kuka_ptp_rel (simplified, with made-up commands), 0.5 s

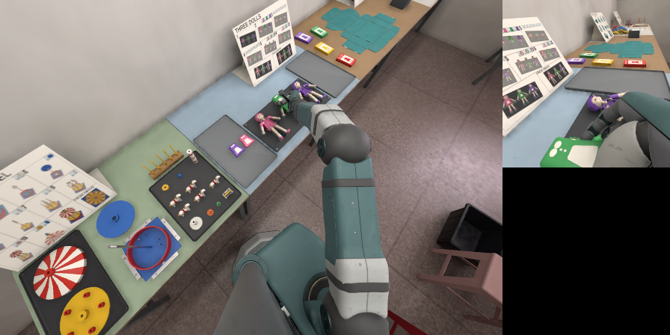R joints -54 64 68 -7 59, 497 669 918, -15 68 -71, 98 19 -2, 27, tips 16 18 124, 16 77 125, 7 45 63. Torso joints 673. Base. Head 53 66. Camera -23 221 1601, 24 33 -91, 80 -60 0

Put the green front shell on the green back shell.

PTP_REL {A1 -0.07, A2 -0.13, A3 0.19, A4 -0.10, A5 0.00}
GRIP(12.5)
SET_base({forward 50.7, left -0.1, turn_left -0.26})
